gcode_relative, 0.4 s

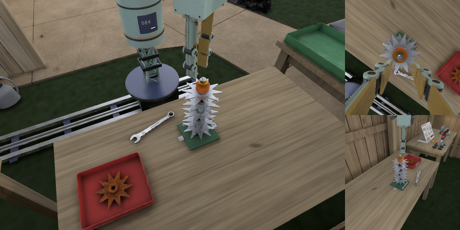R 938 -81 364, 1 0 -100, 51 -86 0, 50. Camera 1362 -327 741, -58 21 -79, 39 92 -4

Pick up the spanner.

G91 G1 X-23.2 Y-39.9 Z-13.0 A0.1 B0.0 C30.6 S50.4
